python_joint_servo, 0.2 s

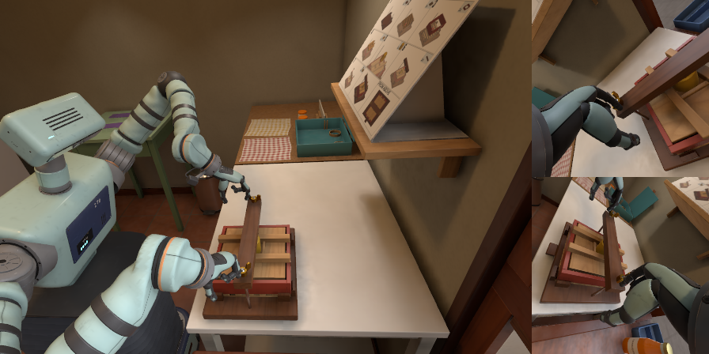R joints 83 75 -41 106 122 -84 23, 559 -192 957, 0 0 -100, 60 80 0, 35, tips 13 7 105, 11 74 105, 5 36 62. L joints 147 59 -112 118 106 -80 123, 537 101 956, 0 0 -100, -98 -20 0, 33, tips 12 -7 105, 14 -69 104, 5 -37 62. Torso joints 119. Base. Camera 705 -544 1455, -10 83 -55, 99 6 -8
right.servo_j([1.457, 1.314, -0.717, 1.850, 2.134, -1.470, 0.395])
right.gripper.move(0.035)
right.move_thumb(0.013, 0.007, 0.105)
right.move_index(0.011, 0.074, 0.105)
right.move_middle(0.005, 0.036, 0.062)
left.servo_j([2.563, 1.029, -1.962, 2.060, 1.842, -1.397, 2.143])
left.gripper.move(0.033)
left.move_thumb(0.012, -0.007, 0.105)
left.move_index(0.014, -0.069, 0.104)
left.move_middle(0.005, -0.037, 0.062)
torso.move(0.119)
base.move(0.000, 0.000, 0.000)

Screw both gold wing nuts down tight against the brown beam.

right.servo_j([1.455, 1.310, -0.713, 1.845, 2.156, -1.478, 0.366])
right.gripper.move(0.032)
right.move_index(0.013, 0.069, 0.105)
left.servo_j([2.556, 1.051, -1.958, 2.069, 1.834, -1.388, 2.115])
left.gripper.move(0.032)
left.move_index(0.013, -0.068, 0.105)
left.move_middle(0.005, -0.036, 0.062)
